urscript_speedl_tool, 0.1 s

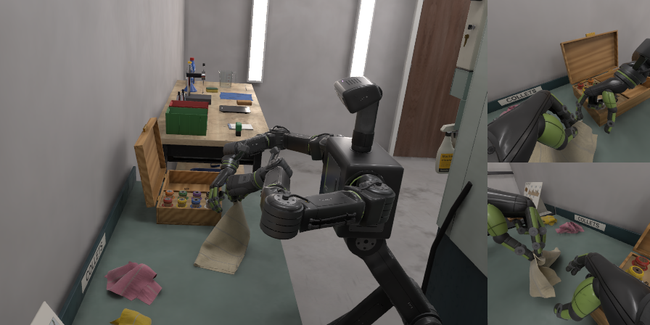R -8 684 1394, 37 79 -48, -82 4 -57, 66, tips 15 6 124, 23 87 126, 6 87 125, -10 41 66, -22 39 60. L 13 617 1327, -11 87 48, 98 16 -7, 0, tips 15 -32 124, 23 -46 124, 7 -46 125, -10 -43 56, -22 -41 51. Base. Camera 792, 2 35 94, 100 -7 0

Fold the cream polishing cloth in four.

speedl(in_tool([0.000, 0.000, 0.000, 0.00, 0.00, 0.00]), a=5) # right
rq_move(80) # right
set_thumb([0.000, 0.000, 0.000]) # right
set_index([0.000, 0.000, 0.000]) # right
set_middle([0.000, 0.000, 0.000]) # right
set_ring([0.000, 0.000, 0.000]) # right
set_little([0.000, 0.000, 0.000]) # right
speedl(in_tool([0.000, 0.000, 0.000, 0.00, 0.00, 0.00]), a=5) # left
rq_move(255) # left
set_thumb([0.000, 0.000, 0.000]) # left
set_index([0.000, 0.000, 0.000]) # left
set_middle([0.000, 0.000, 0.000]) # left
set_ring([0.000, 0.000, 0.000]) # left
set_little([0.000, 0.000, 0.000]) # left
set_base([0.000, 0.000, 0.00])
